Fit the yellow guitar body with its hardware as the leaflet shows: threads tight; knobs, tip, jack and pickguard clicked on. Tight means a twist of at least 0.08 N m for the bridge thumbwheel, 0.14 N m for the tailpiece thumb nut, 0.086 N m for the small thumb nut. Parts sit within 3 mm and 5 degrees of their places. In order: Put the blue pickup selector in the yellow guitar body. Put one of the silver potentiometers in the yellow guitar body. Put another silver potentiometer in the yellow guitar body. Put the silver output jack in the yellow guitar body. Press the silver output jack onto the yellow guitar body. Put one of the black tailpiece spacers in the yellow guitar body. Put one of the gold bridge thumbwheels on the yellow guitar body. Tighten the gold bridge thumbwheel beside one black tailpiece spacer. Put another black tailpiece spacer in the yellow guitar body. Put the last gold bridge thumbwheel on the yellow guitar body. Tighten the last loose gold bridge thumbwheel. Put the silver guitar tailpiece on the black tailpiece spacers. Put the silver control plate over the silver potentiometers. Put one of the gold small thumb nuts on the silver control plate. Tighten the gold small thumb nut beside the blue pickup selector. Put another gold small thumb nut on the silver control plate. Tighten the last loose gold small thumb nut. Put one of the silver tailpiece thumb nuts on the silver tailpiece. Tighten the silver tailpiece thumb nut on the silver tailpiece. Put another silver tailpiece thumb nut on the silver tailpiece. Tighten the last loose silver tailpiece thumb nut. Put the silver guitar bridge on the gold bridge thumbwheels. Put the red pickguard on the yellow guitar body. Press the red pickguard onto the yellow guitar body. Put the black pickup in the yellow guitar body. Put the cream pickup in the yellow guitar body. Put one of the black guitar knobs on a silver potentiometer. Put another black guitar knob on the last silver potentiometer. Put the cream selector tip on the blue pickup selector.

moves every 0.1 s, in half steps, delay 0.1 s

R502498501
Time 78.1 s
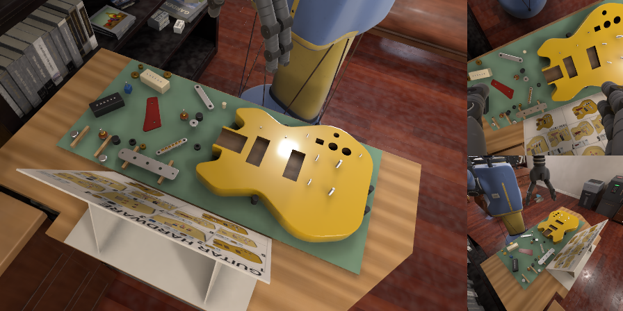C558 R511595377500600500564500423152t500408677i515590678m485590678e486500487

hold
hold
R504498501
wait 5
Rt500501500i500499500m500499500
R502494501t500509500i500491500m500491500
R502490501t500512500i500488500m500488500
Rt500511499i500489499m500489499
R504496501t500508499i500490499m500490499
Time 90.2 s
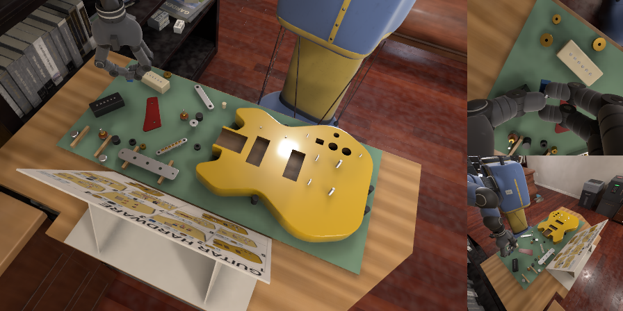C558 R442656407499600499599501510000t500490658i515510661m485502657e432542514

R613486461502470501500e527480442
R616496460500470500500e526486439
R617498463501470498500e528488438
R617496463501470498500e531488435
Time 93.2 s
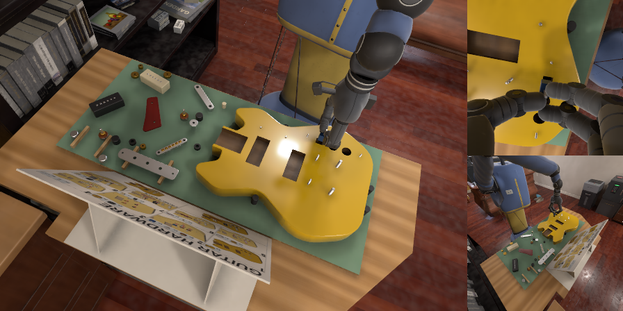C558 R569656364498600500528500596000t500490658i515510661m485502657e499528437

R504498501
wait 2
R504500501
R504504501
R503508503500498500500
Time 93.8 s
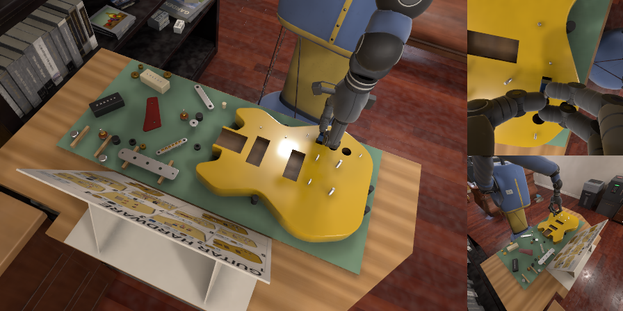C558 R570656365498600500528500596000t500490658i515510661m485502657e499528437

R503510503
R502510501
R502506501
R502504501t500508495i500487492
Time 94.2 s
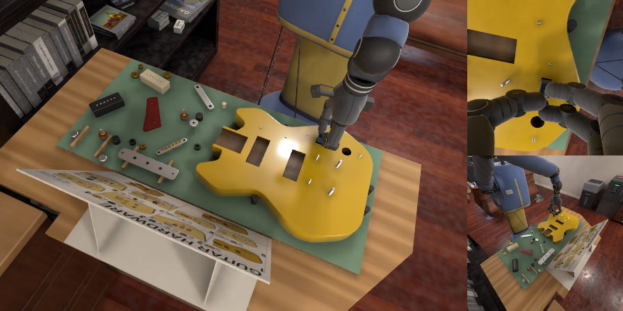C558 R570659365498600500527500596000t500490658i515510661m485502657e499529437

hold
R502502501
R502502501
R502504501
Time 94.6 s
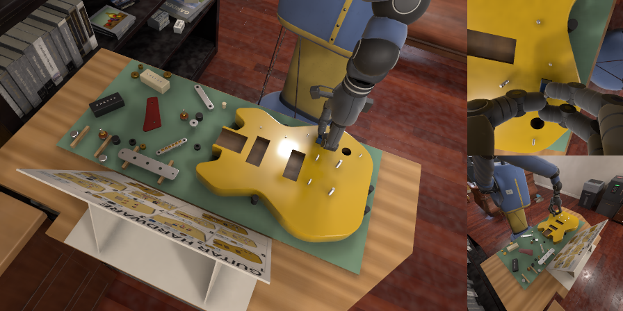C558 R570660365498600500527500596000t500490658i515510661m485502657e499530436

R504506501
R504508501
R502508501
R502508501
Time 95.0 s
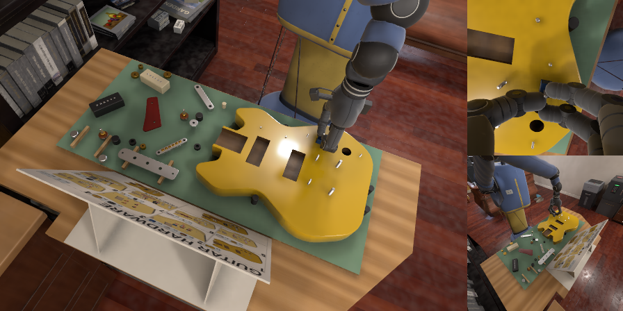C558 R570661365498600500527500596000t500490658i515510661m485502657e499531436

R502508501
R502510501
R502510501
R502508501
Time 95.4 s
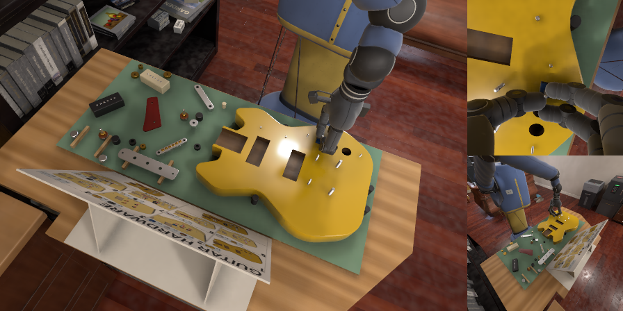C558 R570663365498600500527500596000t500490658i515510661m485502657e498532435

R502508501
R502506501
R502504501
R504498501
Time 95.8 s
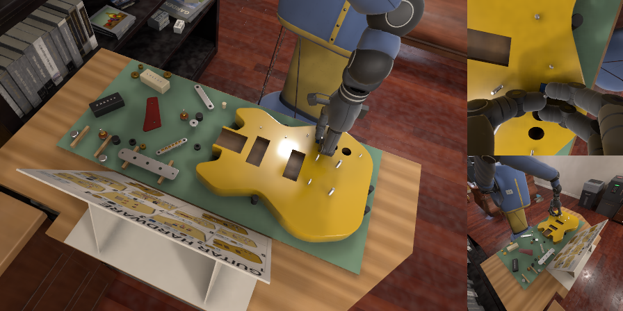C558 R570665365498600500527500596000t500490658i515510661m485502657e498533434

hold
hold
hold
hold
hold
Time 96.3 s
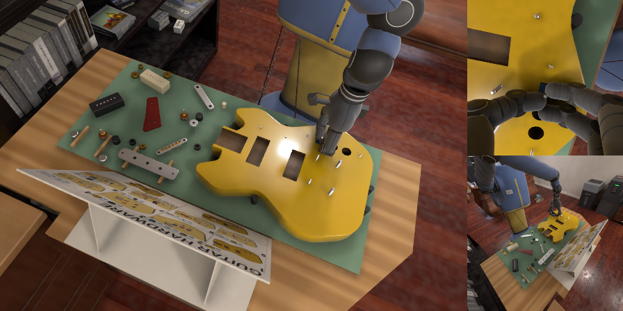C558 R570665365498600500527500596000t500490658i515510661m485502657e498533434

R503498499t500504498i500493496m500498499
R503498499500498500500t500501500i500499500m500499500
Rt500498500i500502500m500502500
R504496501500500500500t500497500i500503500m500503500
R504494501t500496500i500504500m500504500
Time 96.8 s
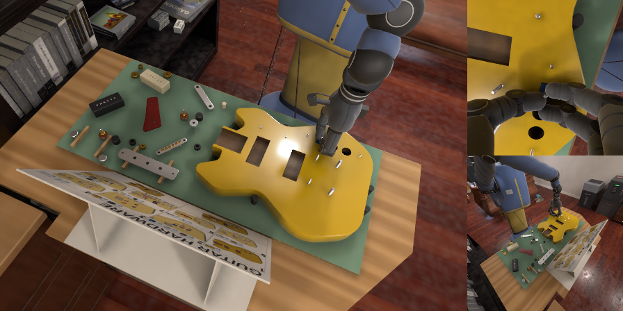C558 R570665365498600500526500597000t500489659i515510661m485503658e498533434

R502488501t500492500i500508500m500511501
R502474501t500494500i500506500m500511502
R500464500m500509502
R482464502m500505502
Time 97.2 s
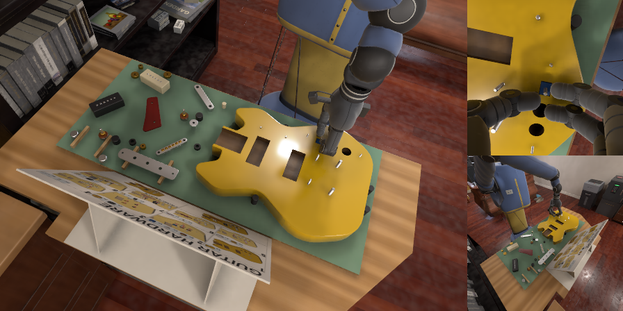C558 R570662365498600500526500596010t500482659i515517661m485512658e498532435

R459472502500498500500i500500499m500503501
R427482504500496500500
R401490505502494501500e447490541
R385494506502494501500e442492545
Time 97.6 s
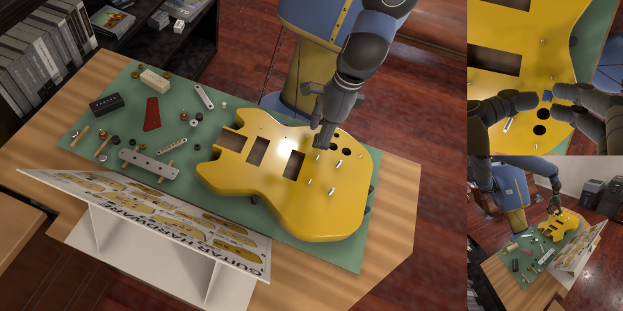C558 R561657365498600500525500597014t500481659i515518660m485517660e493529440

R385496506500494500500e439496546
R385496506500494500500
R385498508499494502500
R383498508499494502500
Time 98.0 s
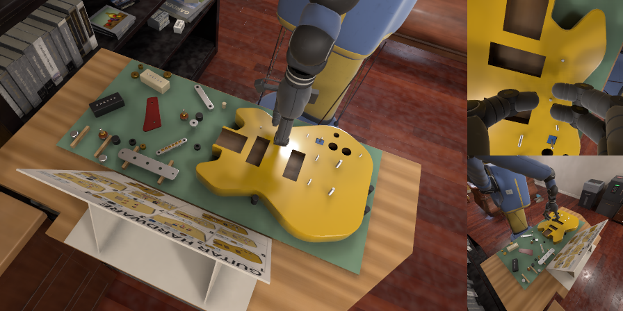C558 R537656366499600500520500598014t500481659i515518660m485518660e480527451

R382498505500494500500e453502543
R382498505502494501500
R385496506499494502500
R385496506499494502500
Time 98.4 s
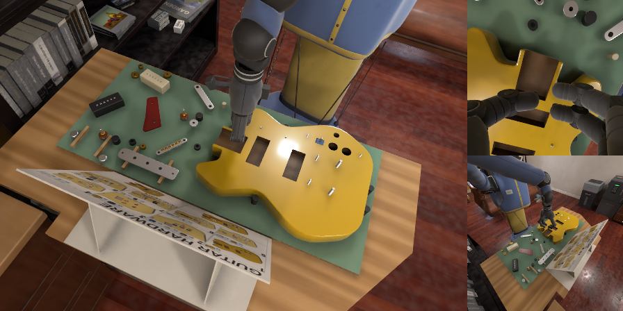C558 R511656367500600501516499599014t500481659i515518660m485518660e469527461

R382496505499494502500
R382498505499494502500e451530531
R384498506499494502500e451534530
R385498506500494500500e448544526
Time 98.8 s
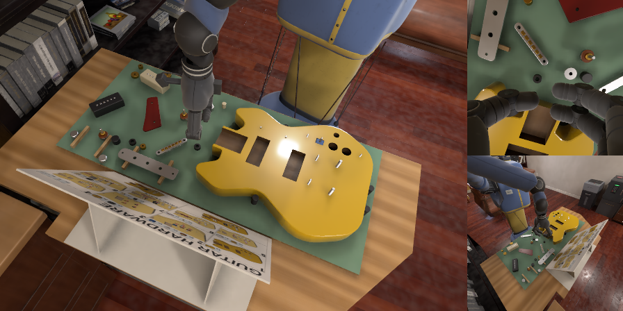C558 R486656368500600500511500599014t500481659i515518660m485518660e460530469

R385496506501494503500e454542522
R385496508501494503500e466530518
R385498506499492502500e480516514
R386496504499494502500e484516509
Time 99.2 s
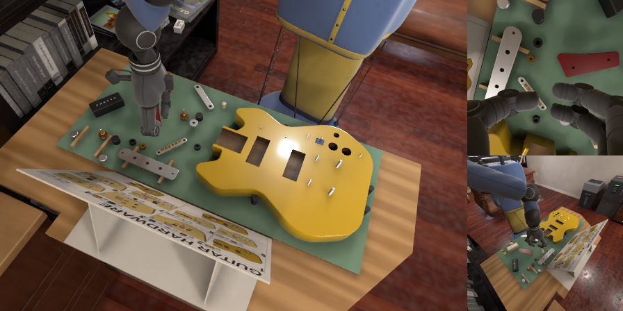C558 R461656370500600501507499600014t500481659i515518660m485518660e451537475

R386500504499494502500e475538506
R394512505499494502500e470548500
R409524506499494502500
R446530504
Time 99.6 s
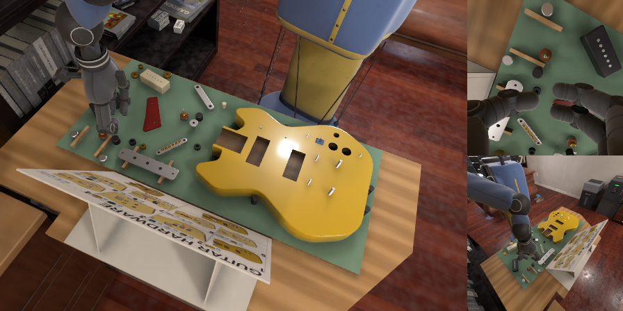C558 R436657371501600500502500600014t500481659i515518660m485518660e446543478

R478530503
R500518500
hold
hold
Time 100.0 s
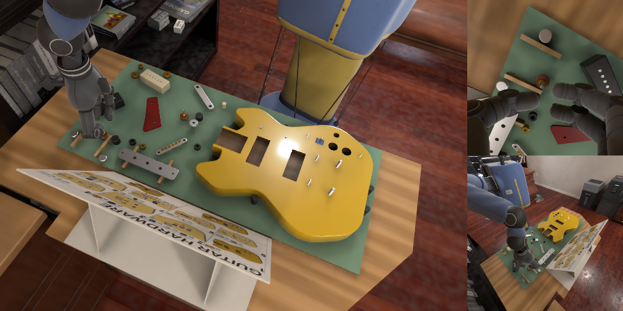C558 R428664371500600500500500600014t500481659i515518660m485518660e443547477

hold
hold
hold
R502496501
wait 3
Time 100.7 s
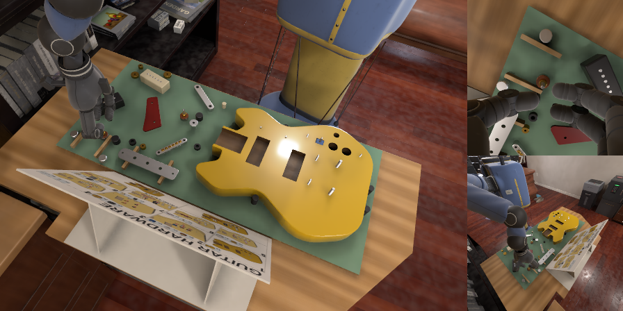C558 R428663371500600500500500600014t500481659i515518660m485518660e443547478

R503506499
R503516497
R503522497
R503522499
R502520501500498500500
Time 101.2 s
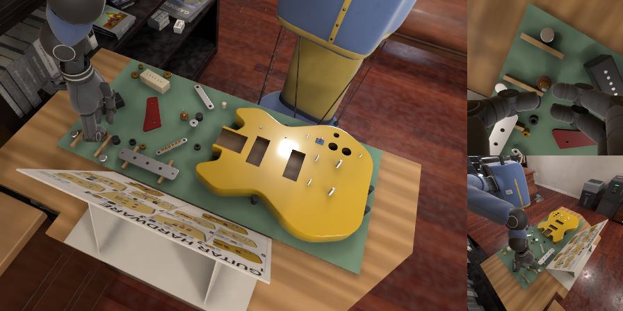C558 R429667371500600500500500600014t500481659i515518660m485518660e443549476

R504516501e493526491
R504508501500500500500e493526491
hold
R502498501
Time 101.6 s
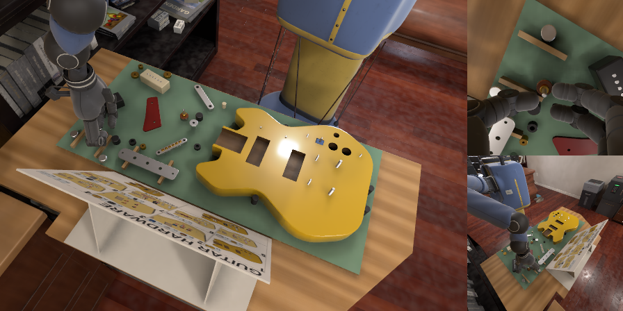C558 R429671371500600500500500600014t500481659i515518660m485518660e442552476

hold
Rt500505500i500496500m500496500
Rt500506500i500495500m500495500
Rm500495500
Rt500504500i500495500m500495500
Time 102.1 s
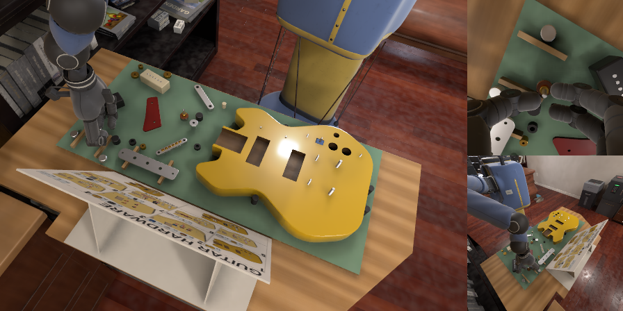C558 R428671370500600500500500600008t500484659i515515660m485515660e441552476

Rt500503500i500495500m500495500
Rt500504500i500495500m500495500
R502498501t500504500i500496500m500496500
Rt500502498i500498499m500498499
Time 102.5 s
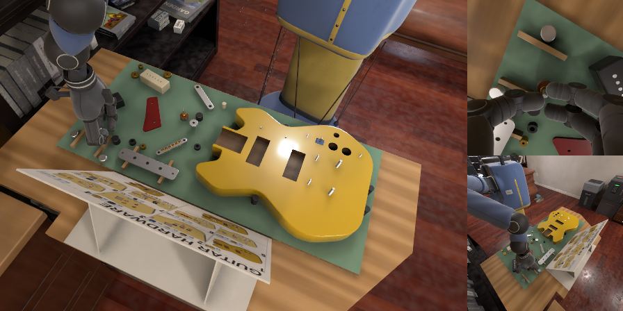C558 R428671370500600500500500600000t500488659i515510660m485509660e441552476

Rt500505495i500495496m500497497
Rt500508493i500492494m500495495
Ri500492495m500495497
Rt500509494i500490495m500496498
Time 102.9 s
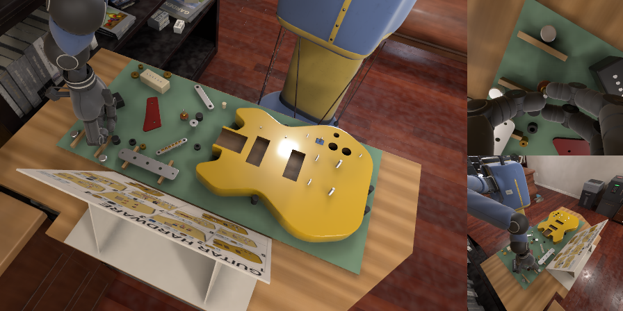C558 R428671370500600500500500600000t500489658i515510660m485505657e441553476

Rt500509495
R504494501
R504490501i500489495m500497499
R504484501
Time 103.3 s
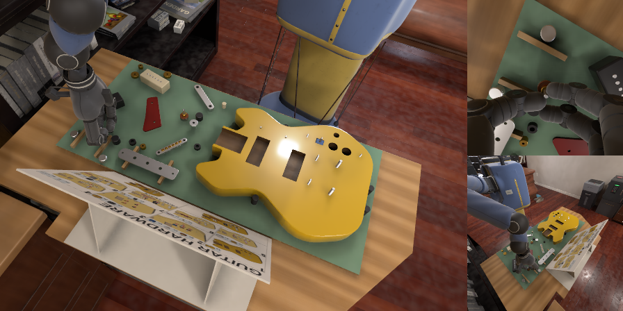C558 R428671371500600500500500600000t500490658i515511660m485503657e441552476

R503478499
R503474499
R504474499
R504482501
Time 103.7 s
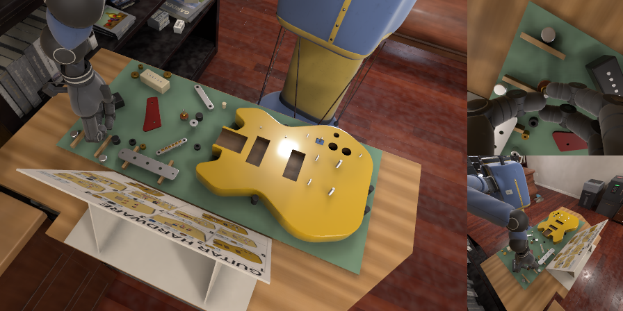C558 R428667370500600500500500600000t500490659i515511661m485503657e442551476

R502490501
hold
hold
R504470501
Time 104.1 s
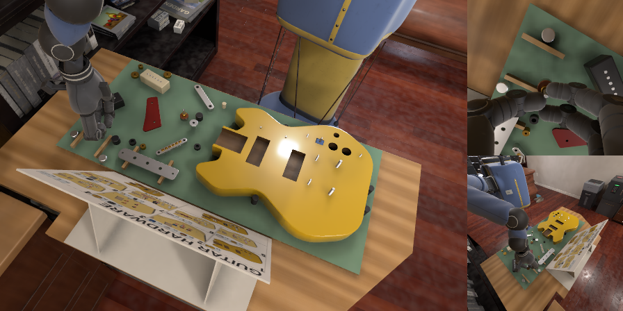C558 R428665370500600500500500600000t500490659i515511661m485503657e442550477

R510442501
R537422498500504500500
R568428494502510501500
R598450492502514501500i500488494e522474486
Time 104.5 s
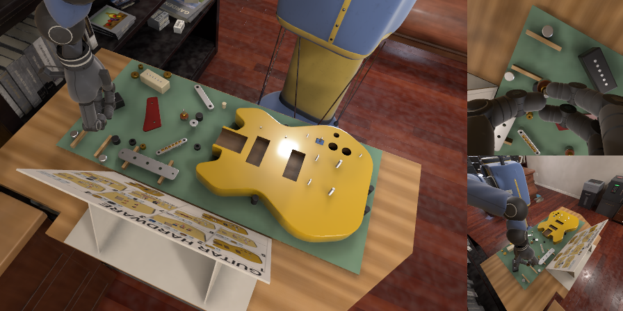C558 R433654370500600500502500600000t500490659i515511661m485503657e444545478

R618480491503516499500e517488483
R626496491501518498500e514498477
R626500491501518498500
R623498493501518498500
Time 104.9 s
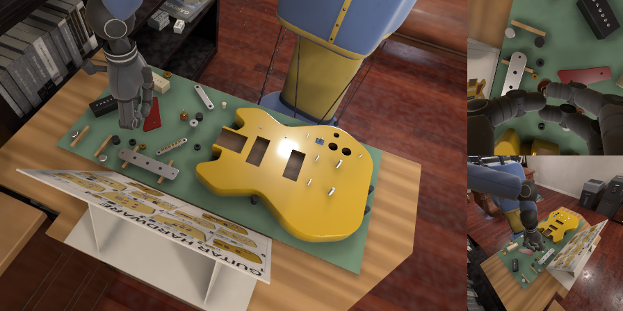C558 R457650368500600501514499599000t500490659i515510661m485503657e448540476

R623496493503516499500e535480466
R626496491503516499500e543474462
R627494489500518500500e537486462
R626500491501518498500e529502459
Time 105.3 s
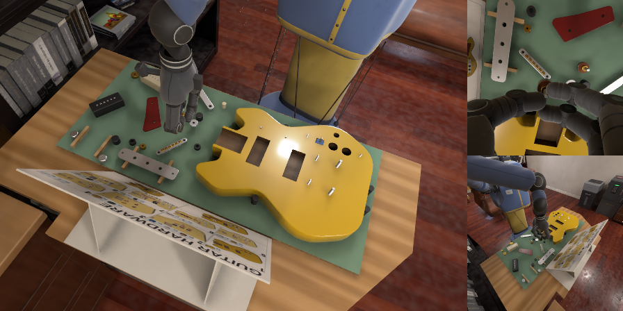C558 R483650366500600502526499596000t500490659i515510661m485503657e455536470

R623498493501516498500
R623498493501516498500
R626498491501518498500
R626498491501518498500e550496450
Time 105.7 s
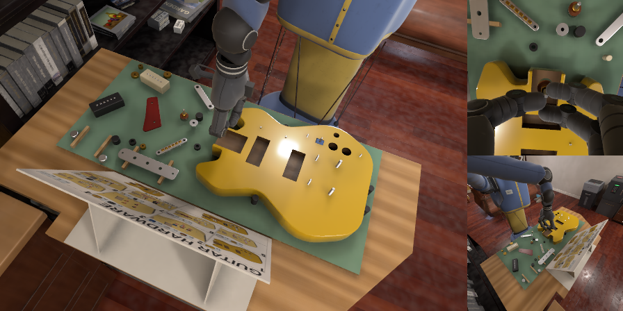C558 R509650365500600502538498592000t500490659i515510661m485503657e462536461

R626496491501518498500e567474454
R626496491500516500500e567480454
R628498492500516500500e558500448
R623498493501518498500e555512447
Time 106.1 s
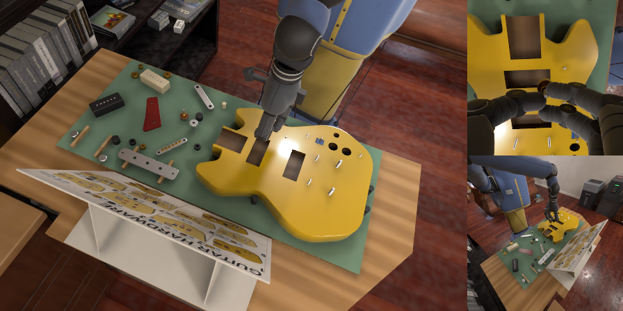C558 R535650363500600502550498587000t500490659i515510661m485502657e475532451

R622498492501518498500e557514448
R623498493501516498500e561514447
R624500491501516498500e565516447
R613512493500516500500t500509495i500488493m500497499
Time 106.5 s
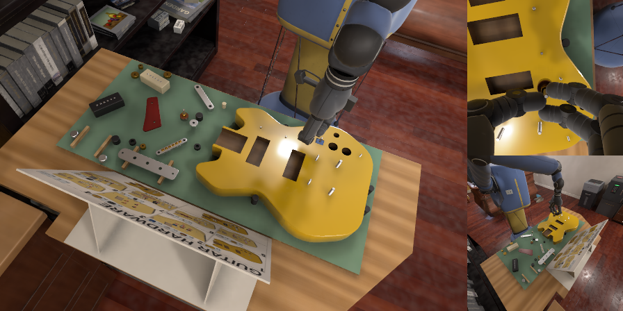C558 R561650361501600503561497580000t500490659i515510661m485502657e488534440

R595524495500514500500
R561532496500508500500
R526534499501504498500
R506522502
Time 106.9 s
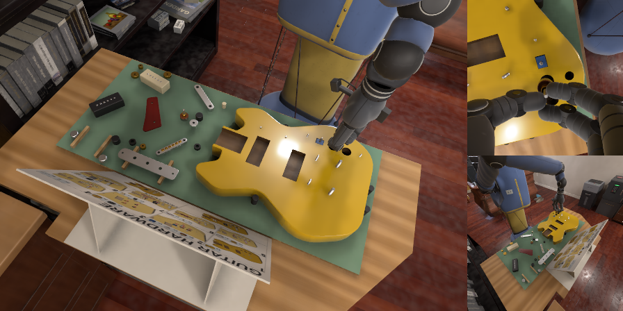C558 R577656360500600503567497574000t500490659i515510661m485502657e500538430

hold
hold
hold
hold
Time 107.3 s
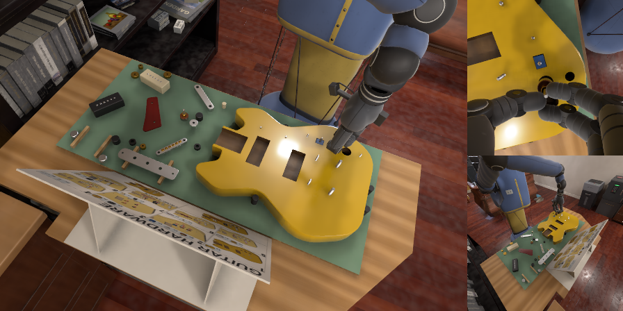C558 R577658360501600503567497574000t500490659i515510661m485502657e499541429

Ri500487492
hold
R500500500
hold
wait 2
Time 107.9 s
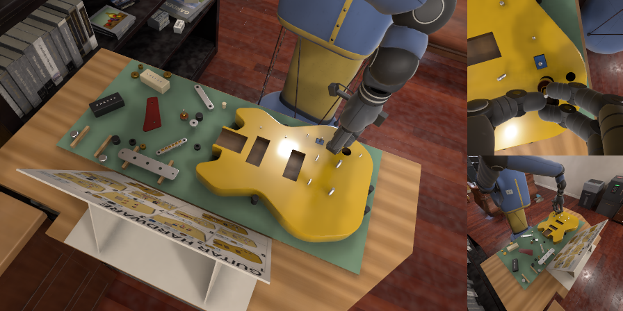C558 R577658360501600503567497574000t500490659i515510661m485502657e499541429

R503500503
R505504504
R505508504
hold
R502502501
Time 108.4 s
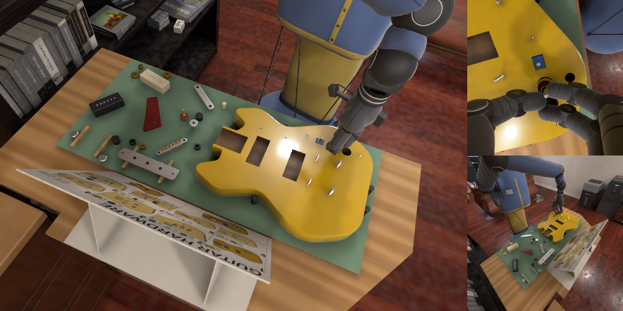C558 R578659360501600503567497574000t500490659i515510661m485502657e499542429

R502500501
R502502501
R502506501
R502508501
